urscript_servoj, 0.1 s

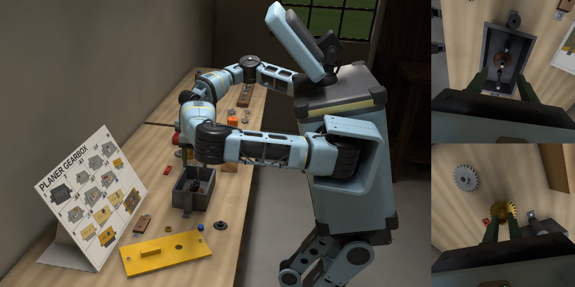R joints 117 33 -114 86 -80 72 -30, 542 -206 94, 0 1 -100, -98 18 0, 20. L joints 111 13 -96 89 93 -85 166, 472 8 136, 0 1 -100, 100 0 0, 62. Torso joints 474. Base. Camera 231 1200 815, 13 -89 -44, -99 -16 4
servoj([2.0374, 0.5796, -1.9857, 1.5010, -1.3978, 1.2541, -0.5256]) # right
rq_move(208) # right
servoj([1.9333, 0.2231, -1.6804, 1.5556, 1.6250, -1.4825, 2.8990]) # left
rq_move(112) # left
set_torso([0.474])
set_base([0.000, 0.000, 0.0000])

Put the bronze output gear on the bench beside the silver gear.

servoj([1.9771, 0.5707, -2.0124, 1.4679, -1.4295, 1.1945, -0.5259]) # right
rq_move(255) # right
servoj([1.9305, 0.2130, -1.6757, 1.5499, 1.6271, -1.4784, 2.8947]) # left
